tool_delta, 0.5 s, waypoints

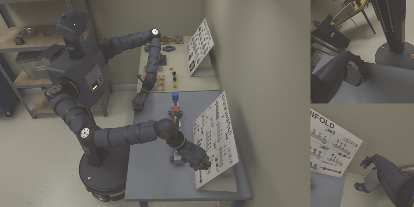R 100 799 477, 0 100 0, 95 0 -33, 58, tips 15 11 124, 24 83 125, 6 84 125, -10 40 66, -21 39 60. L -175 1045 1040, 0 100 1, 76 0 65, 21, tips 15 -28 123, 23 -63 125, 6 -65 125, -10 -40 64, -21 -39 57. Base. Camera 1062, -5 69 72, 100 7 0

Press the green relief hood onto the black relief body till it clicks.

R500500500500500500501t500500500i500500500m500500500r500500499l500500500 L457498441500500496485t502475491i498514496m500513495r500500495l500500497 B500500500
